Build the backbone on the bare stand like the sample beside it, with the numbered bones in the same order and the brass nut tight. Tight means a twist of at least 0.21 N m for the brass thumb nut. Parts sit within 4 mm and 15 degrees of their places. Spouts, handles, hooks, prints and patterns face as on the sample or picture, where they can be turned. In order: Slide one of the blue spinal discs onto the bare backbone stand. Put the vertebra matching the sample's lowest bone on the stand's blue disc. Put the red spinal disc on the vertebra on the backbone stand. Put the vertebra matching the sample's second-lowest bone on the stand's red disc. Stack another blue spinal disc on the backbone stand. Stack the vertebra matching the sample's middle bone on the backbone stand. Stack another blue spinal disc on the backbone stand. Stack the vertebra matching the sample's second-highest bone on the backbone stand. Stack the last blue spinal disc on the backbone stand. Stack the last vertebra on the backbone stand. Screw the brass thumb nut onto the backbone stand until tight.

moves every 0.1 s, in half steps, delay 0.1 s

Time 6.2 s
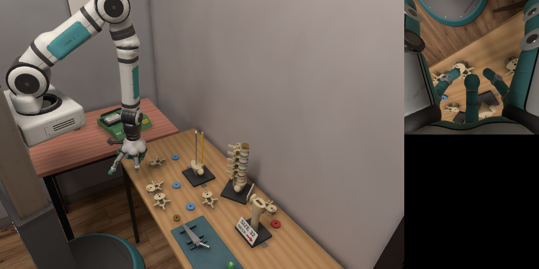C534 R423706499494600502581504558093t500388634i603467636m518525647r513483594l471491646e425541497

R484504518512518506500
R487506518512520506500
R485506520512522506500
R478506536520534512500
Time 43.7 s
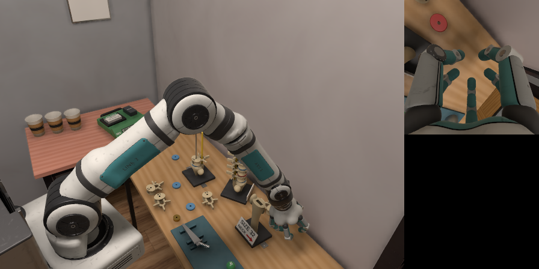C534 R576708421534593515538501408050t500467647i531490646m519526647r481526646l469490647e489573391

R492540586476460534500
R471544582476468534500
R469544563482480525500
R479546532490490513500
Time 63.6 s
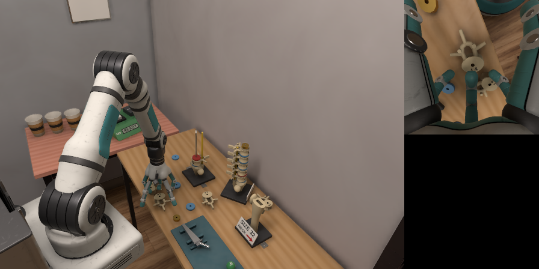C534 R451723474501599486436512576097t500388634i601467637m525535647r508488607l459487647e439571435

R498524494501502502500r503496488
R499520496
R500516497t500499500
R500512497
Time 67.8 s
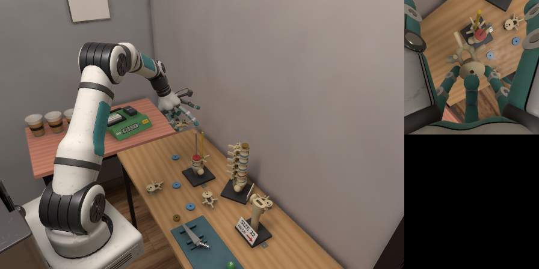C534 R472664523531595500425525439093t500387634i603467636m518524654r512483593l472491655e434565430

R546478494498480517500
R526486487
R507494492501498502500
hold
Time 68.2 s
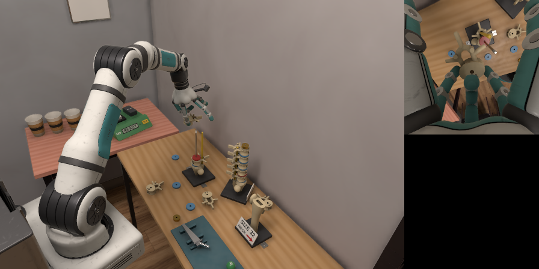C534 R482660525517599503433514427093t500387634i603467636m518524654r512483593l472491655e442566430

hold
hold
R513498484500502500500
R523496471500504500500
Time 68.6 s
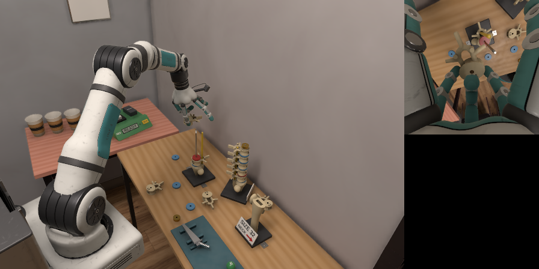C534 R482660525517599503433514427093t500387634i603467636m518524654r512483593l472491655e442566430

R530496463500504500500
R530496461500504500500
R527498463499504498500
R522500470
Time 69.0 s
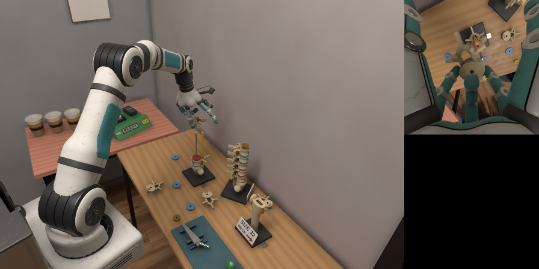C534 R488660517517599502431514429093t500387634i603467636m518524654r512483593l472491655e444562425

R513504482500502500500
R507506489
R502510493
R500512497
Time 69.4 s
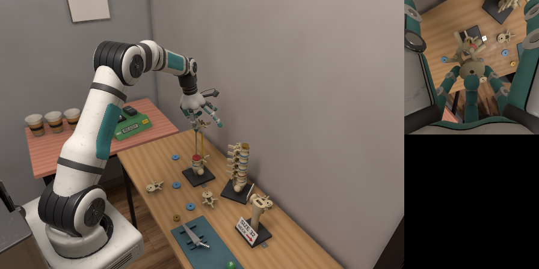C534 R491661514517598502430514430093t500387634i603467636m518524654r512483593l472491655e445562425

R500518497
R500522497500500497500
R497522497501500489500
R495518497504500479500
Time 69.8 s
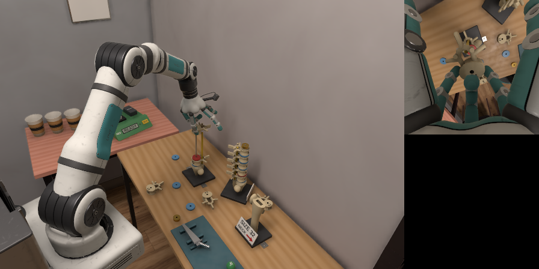C534 R491665514518598502430514430093t500387634i603467636m518524654r512483593l472491655e445563426

R491514495505500471500
R491506495505498465500
R491504495506498462500
R492506496506500462500
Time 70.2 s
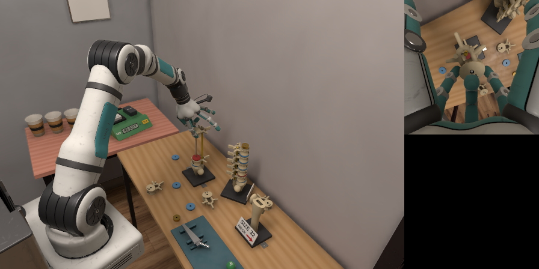C534 R490668514537593505435529430093t500387634i603467636m518524654r512483593l472491655e440561425

R492506496507500464500
R492506496507498464500
R492506496507498461500
R493510495506500462500
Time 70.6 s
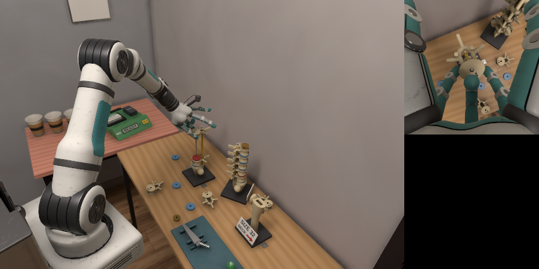C534 R489670514560579509446549432093t500387634i603467636m517524654r512483593l472491655e434561427

R495520497506500469500
R495532497505500478500
R497550497503500487500
R500564497501500494500
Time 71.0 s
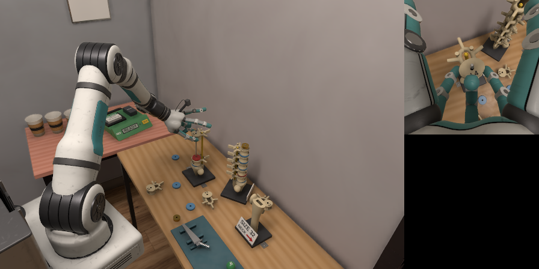C534 R488674514576563512459563434093t500387634i603467636m517524654r512483593l472491655e430565432

R500570497
R500568497
R502564496
R502558496
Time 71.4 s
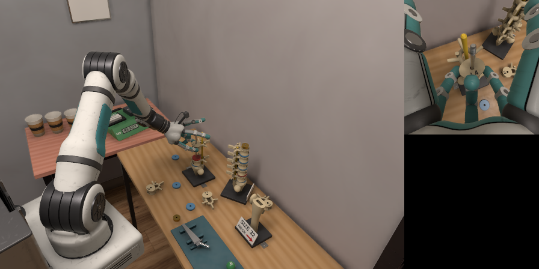C534 R488689514578561512460564434093t500387634i603467636m518524655r512483593l472491655e431574439

R500542497
R500524497
hold
hold
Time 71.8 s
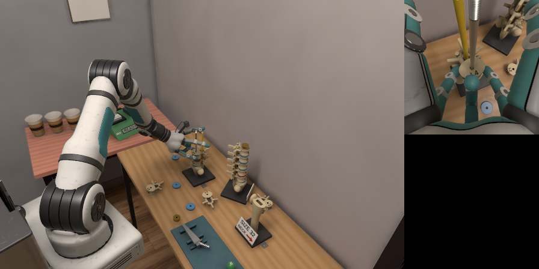C534 R488698514578561512460564434093t500387634i603467636m517524655r512483593l472491655e431580443

hold
R500498497m505507500l492497500
hold
hold
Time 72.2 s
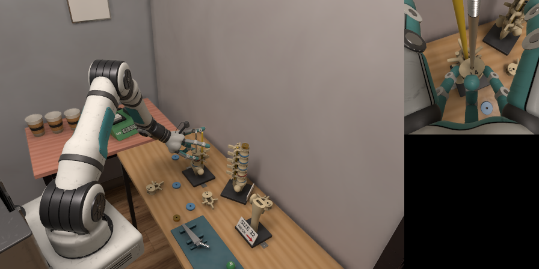C534 R488699514578561512460564434093t500387634i603467636m518525654r512483593l472491655e431580443

Rm505507499l492497499
Rm505507499l492498499
Rm505507499l492498499
Rm505506498l492498498
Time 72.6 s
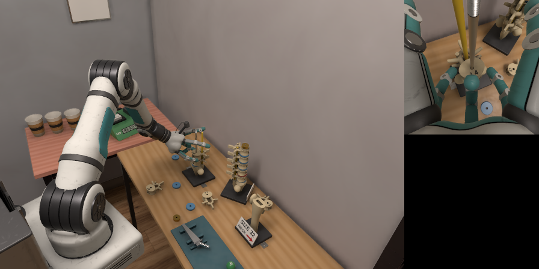C534 R488699514578561512460564434100t500387634i603467636m524533654r512483593l462488654e431580443

Rm505506498l492497498
Rm504505498l493497498
Rm501502498l497499498
Rm499499498l501500498
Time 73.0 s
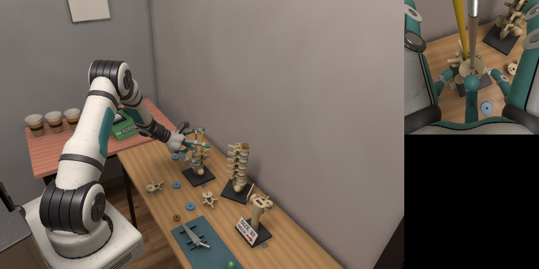C534 R488699514578561512460564434106t500387634i603467636m529540652r512483593l453485652e431580443

Rm498497498l503501498
R497498497m498497498l504501498
R485494494m498497497l504501497
R467490491m498497497l504501497
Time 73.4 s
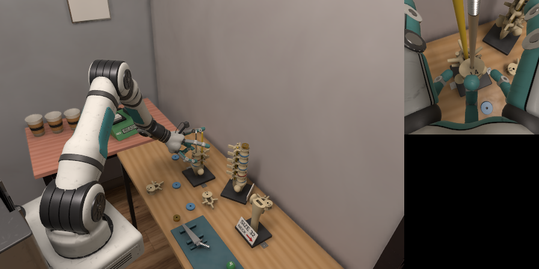C534 R487699514578561512460564434104t500387634i603467636m527537649r512483593l456486649e431580443

R445482483500498503500
R433480471498496504500
R443498448498490510500
R460524427497484513500
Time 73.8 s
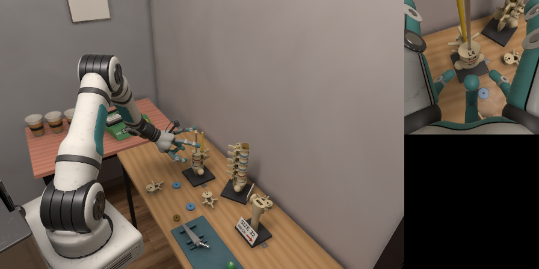C534 R476696509576563514460562433102t500387634i603467636m525535646r512483593l459486646e426575440

R477538414497482513500
R490540411497482513500
R507540410499488508500
R520540410500492503500
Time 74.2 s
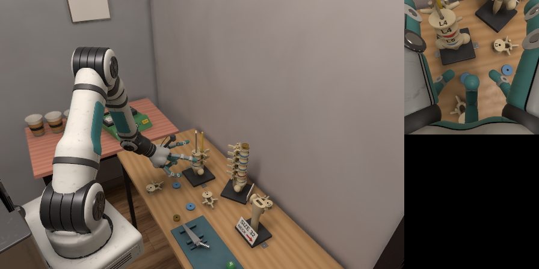C534 R471704492568570522464558427102t500387634i603467636m525535646r512483593l459486646e426568435

R527540409500494497500
R527540409502494493500
R528544411506494488500
R529546421507496484500
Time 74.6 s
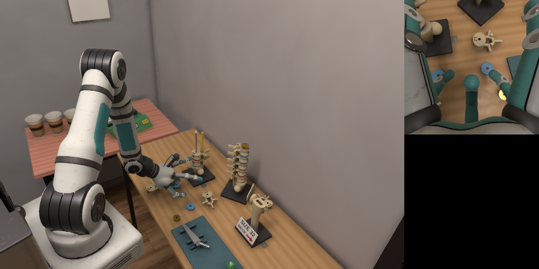C534 R477713473569568526470560426102t500387634i603467636m525535646r512483593l459486646e430570436

R524544453506496488500
R517538483
R510522497
hold
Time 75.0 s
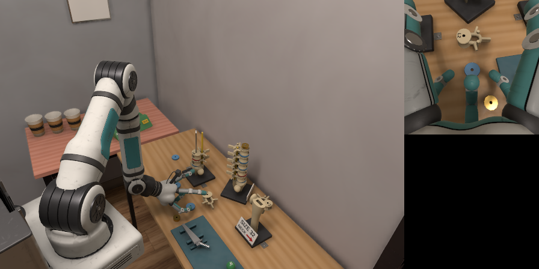C534 R481722465573562530476564427102t500387634i603467636m525535646r512483593l459486646e435581443

hold
hold
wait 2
Rm494492501l510504501
hold
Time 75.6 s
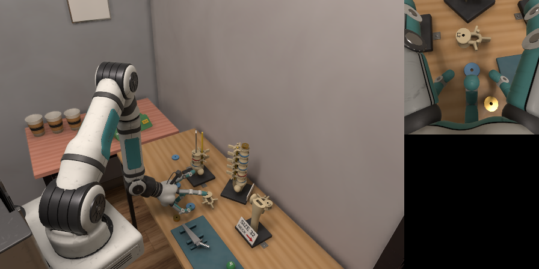C534 R482722465573562530476564427102t500387634i603467636m525535646r512483593l460486646e436582443

Rm493491500l510504500
hold
hold
hold
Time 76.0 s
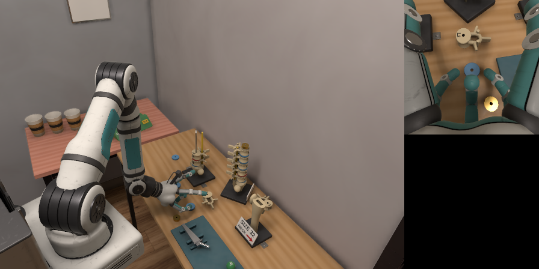C534 R482722465573562530476564427094t500387634i603467636m518525647r512483593l470491647e436582443

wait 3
R504508499t500497498
R508516501
R511522501500502497500t500499499
R510524500t500501501
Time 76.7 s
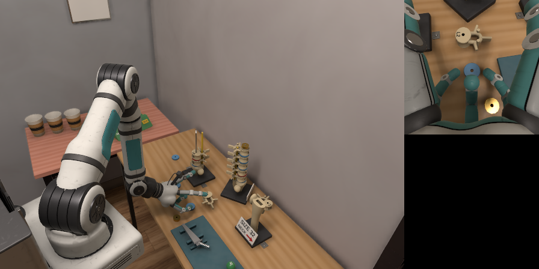C534 R482724465573562530476564427095t500385632i603467636m518525647r512483593l470491647e437583444

R507524499500500500500
R506520498
R504516499
R500512500
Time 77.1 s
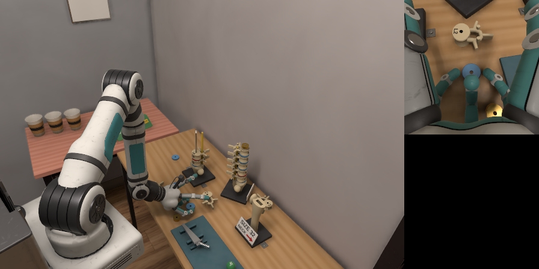C534 R484730466573561529476564427094t500386633i603467636m518525647r512483593l470491647e439590447

R499506498
hold
hold
R500500497l501500500
hold
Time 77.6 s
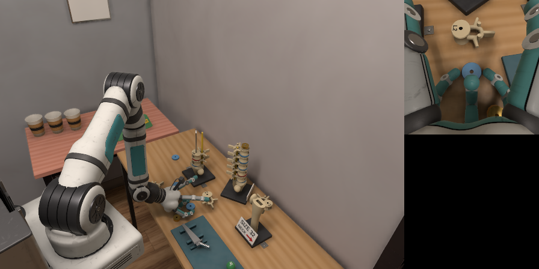C534 R484731466573561529476564427094t500386633i603467636m518525647r512483593l471490647e438591448

hold
hold
Rm498498500l503502500
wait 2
Rl503501500
Rm499499500
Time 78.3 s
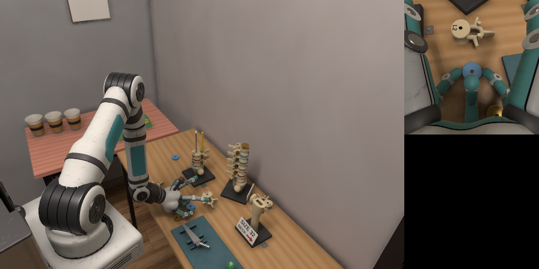C534 R484732466573561529476564427093t500386633i603467636m517523647r512483593l474491647e439591448

Rl503501500
hold
Rl503501500
Rl503502500
hold
Rl504503499
